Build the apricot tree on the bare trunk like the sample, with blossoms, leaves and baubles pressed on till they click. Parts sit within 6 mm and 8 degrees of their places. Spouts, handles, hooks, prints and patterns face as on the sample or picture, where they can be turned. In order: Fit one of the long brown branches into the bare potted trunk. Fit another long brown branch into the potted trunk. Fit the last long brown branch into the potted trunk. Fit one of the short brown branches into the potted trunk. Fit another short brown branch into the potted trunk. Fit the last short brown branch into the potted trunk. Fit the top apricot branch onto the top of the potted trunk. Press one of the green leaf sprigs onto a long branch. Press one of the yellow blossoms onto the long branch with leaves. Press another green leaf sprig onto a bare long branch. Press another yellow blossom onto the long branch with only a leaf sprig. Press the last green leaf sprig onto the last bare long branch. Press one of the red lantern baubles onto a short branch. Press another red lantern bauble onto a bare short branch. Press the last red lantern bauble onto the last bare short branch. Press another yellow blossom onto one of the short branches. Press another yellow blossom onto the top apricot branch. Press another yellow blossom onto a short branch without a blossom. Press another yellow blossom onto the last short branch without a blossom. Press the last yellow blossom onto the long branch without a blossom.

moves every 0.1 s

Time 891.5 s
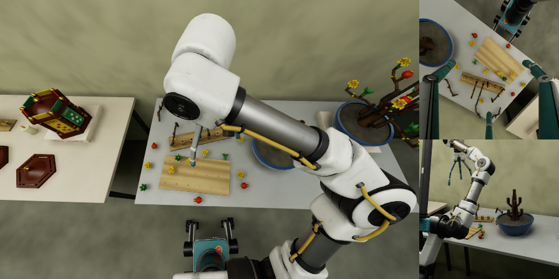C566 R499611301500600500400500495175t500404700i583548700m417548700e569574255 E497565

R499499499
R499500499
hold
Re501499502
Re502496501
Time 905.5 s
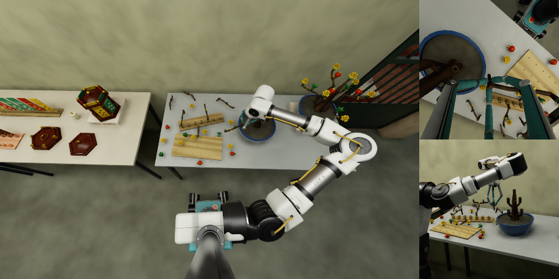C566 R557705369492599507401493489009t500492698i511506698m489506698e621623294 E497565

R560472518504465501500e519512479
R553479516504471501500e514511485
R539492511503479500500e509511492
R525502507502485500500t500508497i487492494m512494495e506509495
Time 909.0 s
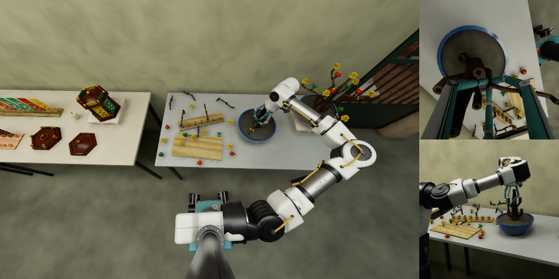C566 R577708378483598501417486446008t500492697i510506697m489506698e625630292 E497565

R499518498t500513495e500504502
R499520498
R499520498
R499517498
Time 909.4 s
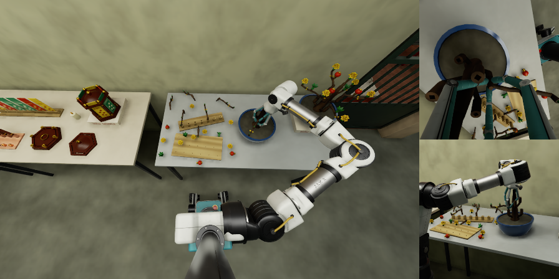C566 R578713378483598501417486446008t500492697i511506697m490506698e625631293 E497565

R499514498
R499510498
hold
hold
R499503499
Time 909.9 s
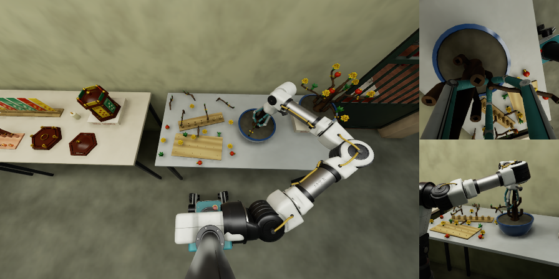C566 R578714378483598501417486446008t500492697i511506697m490506698e626632293 E497565

R498499499t500509497i484490494m516492494
R498498499t500503499i495497498m505497498
Rt500499500i501500500m499500500
R497499498t500499500i501500500m499501500
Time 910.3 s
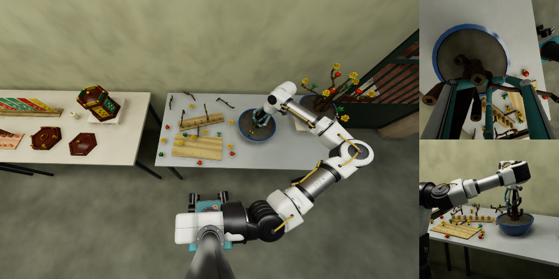C566 R577714378483599500417486446011t500491697i512507698m489506698e625632293 E497565

hold
hold
hold
R498492498i498500500
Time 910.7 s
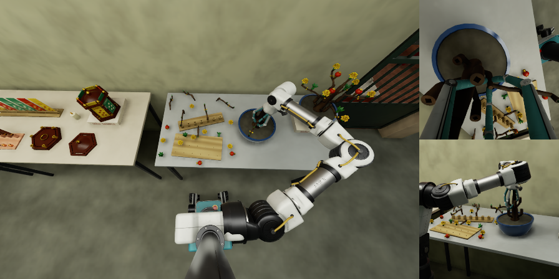C566 R577714377483599500417486446013t500490698i513506698m488507698e625632292 E497565

R499486498t500499500i501502500m498501500
R500475498500501500500t500489500i508506500m492505500
R501466498500503500500t500483501i513509501m490506501e500491496
R502457494500508499500i512508501e502488491
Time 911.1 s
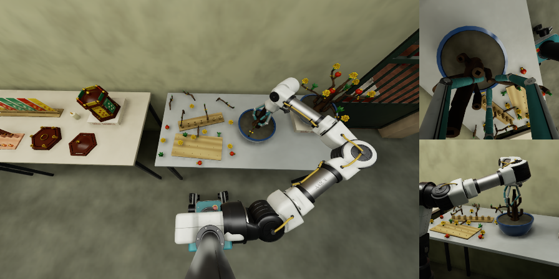C566 R577706377483598501416486447036t500476698i522513698m480512698e625630291 E497565

R502452489501513499500t500494501i504502501m496502501e505486485
R503452479501517499500t500500501i499499501m498501501e510489478
R505456471501519499500
R506461466501520499500
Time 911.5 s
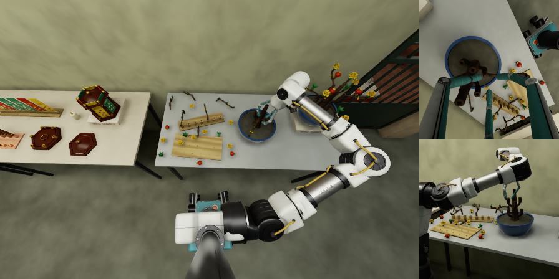C566 R579691371484599505407487465040t500474700i523514700m477513699e628626285 E497565

R507465464501520500500
R508468461501520500500
R508471458501519501500
R508478458501517501500
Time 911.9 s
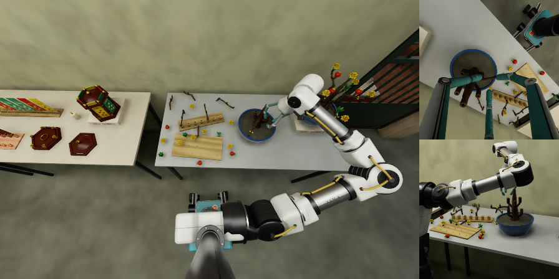C566 R582680358486598511402487487040t500474700i523514700m477513700e634628273 E497565

R507488460501515501500
R506499468500511500500
R504505476500507500500
R501506486499504500500
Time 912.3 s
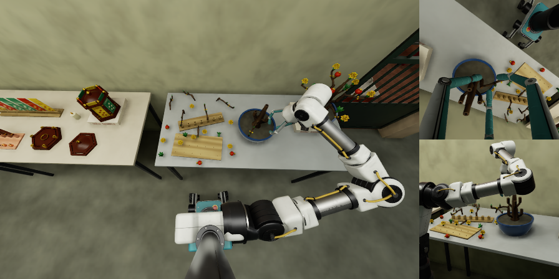C566 R584680349487598514401487499040t500474700i523514700m477513700e639635264 E497565

hold
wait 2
R499499499
hold
hold
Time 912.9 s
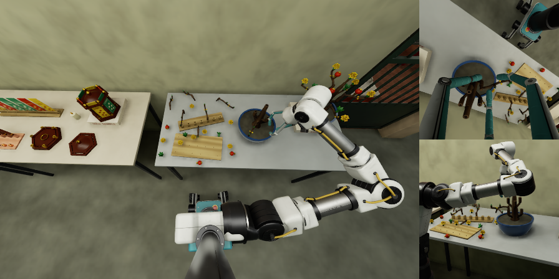C566 R584681348487598513401487500040t500474700i523514700m477513700e639636263 E497565

E498500
E486499
E461496
E429493
E397490
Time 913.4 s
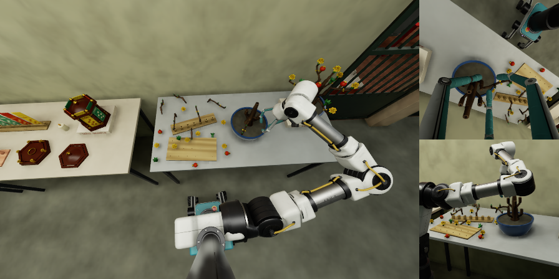C565 R569681357485598511402487488040t500474700i523514700m477513700e635636280 E490565

E370488
E351486
E341485
E342485
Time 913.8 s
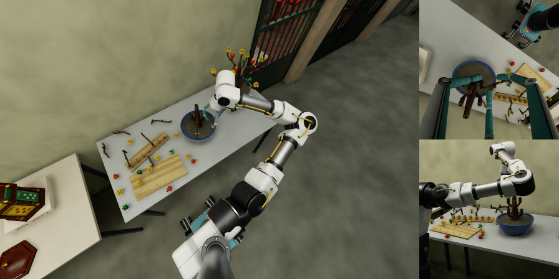C563 R503682374482598503419487442040t500474700i523514700m477513700e596637338 E462562

E352486
E372488
E399490
E434494
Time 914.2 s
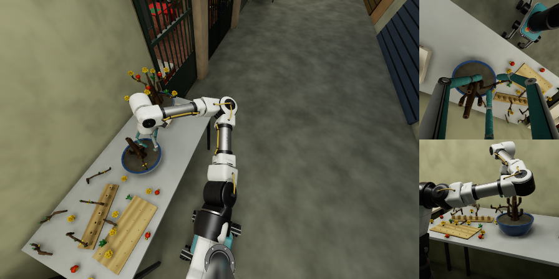C559 R415683345484598491472487405040t500474700i523514700m477513700e511638374 E424558

hold
hold
hold
hold
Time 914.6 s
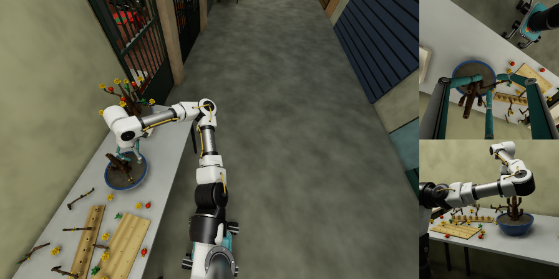C558 R402683334485598489483487402040t500474700i523514700m477513700e495638374 E417558

hold
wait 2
B501502504
B505506513
B510513527
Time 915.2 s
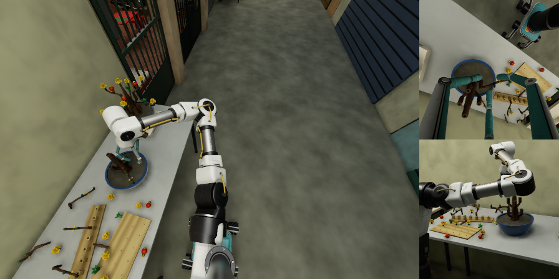C559 R402683333485598489484486402040t500474700i523514700m477513700e493638373 E417558

B515519540
B520526552
B523530562
B525534570
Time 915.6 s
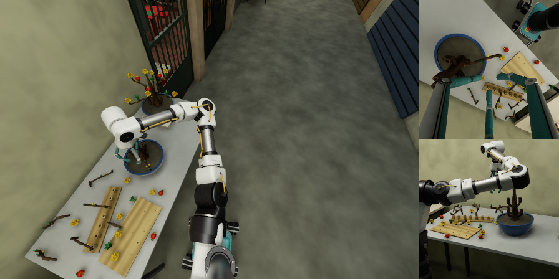C559 R401683331485598489484487402040t500474700i523514700m477513700e493637371 E417558

B527536575
B528538578
B528538578
B527536576
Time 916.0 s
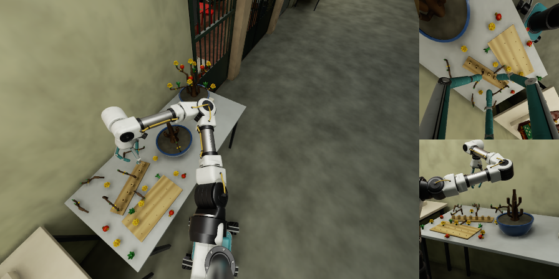C559 R402683332485598489484487402040t500474700i523514700m477513700e494637373 E417558

B525533571
B522530563
B519525553
B516520542
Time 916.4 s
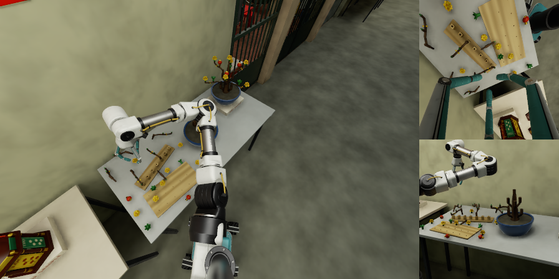C558 R403683334485598489483487402040t500474700i523514700m477513700e495638375 E417558

B511514529
B506507515
hold
hold
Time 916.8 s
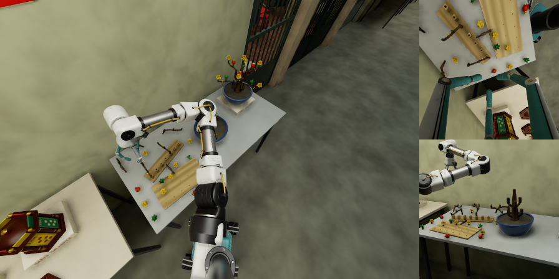C558 R403683336485598490484487402040t500474700i523514700m477513700e496639377 E417558

hold
hold
hold
hold
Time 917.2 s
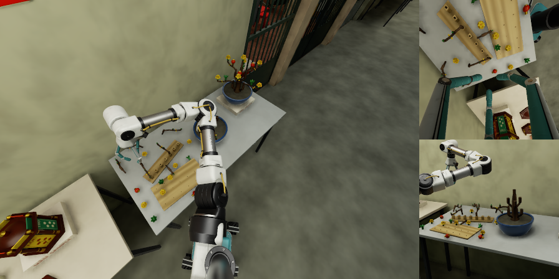C558 R402683334485598489483487402040t500474700i523514700m477513700e494638374 E417558

hold
hold
hold
R501499500
R502503505500502500500
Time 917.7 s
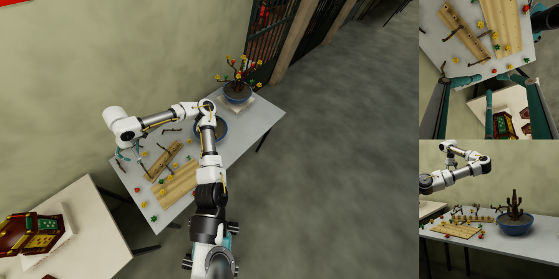C558 R402683334485598489484487402040t500474700i523514700m477513700e494638374 E417558

R503507512500505501500
R504514523500509501500
R505520532499513502500
R506528543498519502500
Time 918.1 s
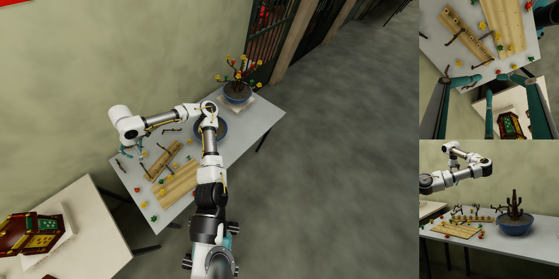C558 R403686339484598490478486404040t500474700i523514700m477513700e498643375 E417558

R508533552498525503500
R509537557497530504500
R509537559497533505500
R509538559496536506500
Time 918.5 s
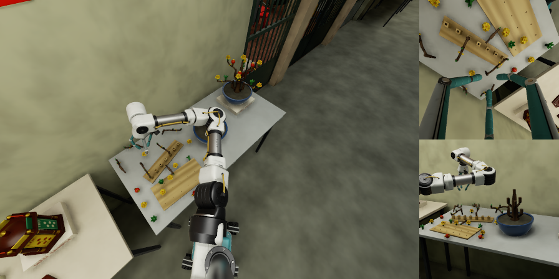C558 R404699359476597493447481417040t500474700i523514700m477513700e509656376 E417558

R509538559495537506500e533535495
R509538559493538507500e532535493
R509538559492538507500e529532492
R509537559492537508500e525526492
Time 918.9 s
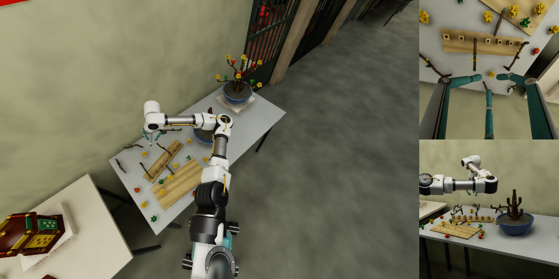C558 R406712380467594497419470449040t500474700i523514700m477513700e519667374 E417558

R509538559491537508500e522522492
R509539559491536508500e518519493
R508538560490534508500e514515494
R509538559490532508500e510507496
